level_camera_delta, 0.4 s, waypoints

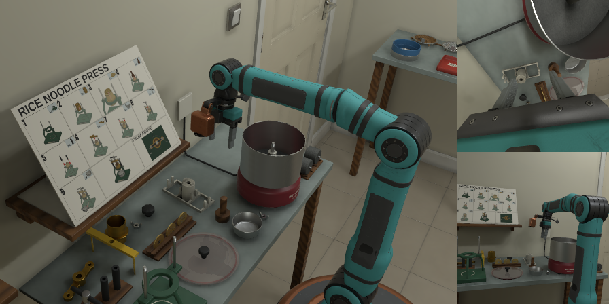R 35 975 1440, -2 99 -12, 80 -5 -59, 66. Camera 1189, 3 58 82, 100 -6 0

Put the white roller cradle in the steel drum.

R400628465514502497500
